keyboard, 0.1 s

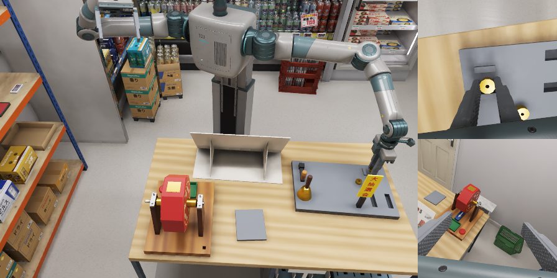R -360 605 1138, 18 51 -84, -93 -20 -32, 128. L 715 1165 910, -1 100 -1, -5 -1 -100, 25. Base. Camera 1216, -2 72 69, 100 3 0

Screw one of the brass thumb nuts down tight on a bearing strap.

L> a18 r9 s6 q1 x25
